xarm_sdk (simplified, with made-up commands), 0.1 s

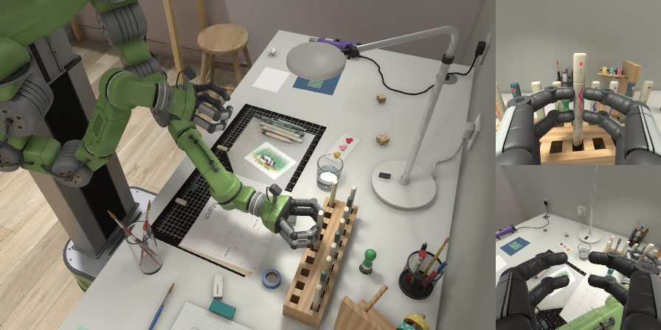R 502 20 313, 74 52 -42, 58 -82 0, 26, tips 18 -21 131, 18 21 130, -18 21 130, -18 -21 131. L 788 -108 138, 100 -9 -1, -9 -100 0, 8, tips 18 13 130, 18 -12 130, -18 -12 130, -18 13 130. Base. Camera 887 -674 973, -30 61 -73, 91 41 -4
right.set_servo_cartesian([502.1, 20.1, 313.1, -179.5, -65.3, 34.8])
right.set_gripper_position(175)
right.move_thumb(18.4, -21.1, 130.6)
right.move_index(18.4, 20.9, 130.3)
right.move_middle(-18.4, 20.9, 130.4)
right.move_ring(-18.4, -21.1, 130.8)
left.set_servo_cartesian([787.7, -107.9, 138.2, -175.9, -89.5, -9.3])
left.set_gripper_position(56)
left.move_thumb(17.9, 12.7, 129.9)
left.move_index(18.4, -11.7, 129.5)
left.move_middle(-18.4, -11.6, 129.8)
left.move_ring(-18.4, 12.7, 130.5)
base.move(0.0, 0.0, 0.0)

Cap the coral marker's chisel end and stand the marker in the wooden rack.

right.set_servo_cartesian([502.0, 20.1, 313.2, -179.6, -65.3, 34.8])
right.move_index(18.4, 21.6, 130.4)
right.move_middle(-18.4, 21.0, 130.3)
right.move_ring(-18.4, -21.4, 131.2)
left.set_servo_cartesian([787.7, -108.5, 127.2, -177.1, -89.5, -8.0])
left.set_gripper_position(0)
left.move_thumb(18.9, 2.5, 123.9)
left.move_index(18.4, 3.4, 120.5)
left.move_middle(-18.4, 4.4, 119.8)
left.move_ring(-18.4, -4.4, 120.5)
